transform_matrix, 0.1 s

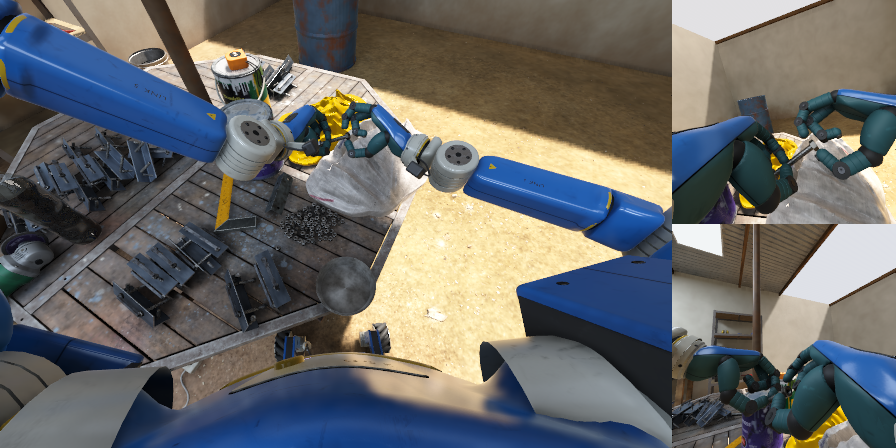R 541 -48 304, 21 88 -44, 81 9 57, 11, tips 18 29 106, 18 65 108, 7 43 74. L 555 -22 278, 23 -58 -78, -95 5 -32, 0, tips 18 -37 106, 19 -53 109, 7 -45 62. Camera 122 -6 636, 53 -4 -85, -7 -100 0
right matrix: -0.542 0.814 0.206 0.541 0.474 0.094 0.876 -0.048 0.694 0.573 -0.437 0.304; gripper: 0.011; thumb: 0.018 0.029 0.106; index: 0.018 0.065 0.108; middle: 0.007 0.043 0.074
left matrix: -0.226 -0.946 0.232 0.555 -0.815 0.053 -0.576 -0.022 0.533 -0.319 -0.784 0.278; gripper: 0.000; thumb: 0.018 -0.037 0.106; index: 0.019 -0.053 0.109; middle: 0.007 -0.045 0.062

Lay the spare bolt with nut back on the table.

right matrix: -0.854 0.474 0.214 0.546 0.383 0.296 0.875 -0.053 0.351 0.829 -0.434 0.302; thumb: 0.018 0.028 0.107
left matrix: -0.226 -0.946 0.232 0.555 -0.815 0.053 -0.577 -0.021 0.533 -0.319 -0.783 0.278; thumb: 0.019 -0.046 0.102; index: 0.021 -0.044 0.103
